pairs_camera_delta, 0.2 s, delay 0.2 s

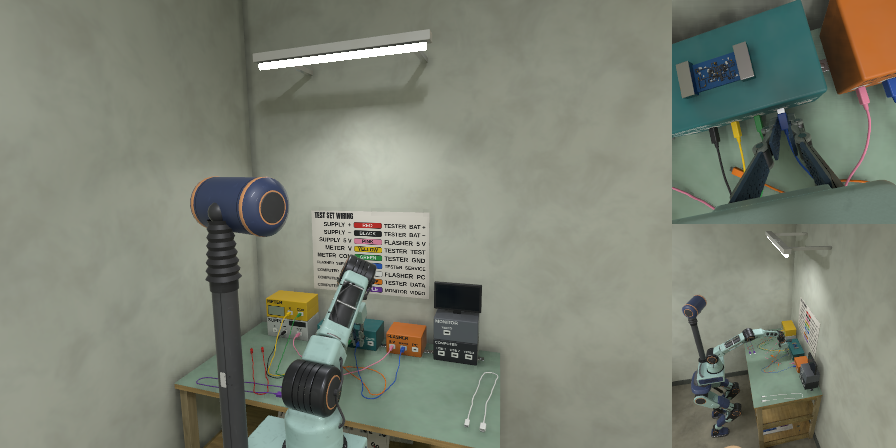R 89 468 1671, 16 86 48, 93 3 -37, 14. Base. Camera 1510, -3 -99 -15

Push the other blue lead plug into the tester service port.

position x=+5 y=-1 z=+12 rotation rx=+0.4 ry=+0.0 rz=-0.1 grip=-14 | base forward=+0 left=+0 turn_left=+0.0
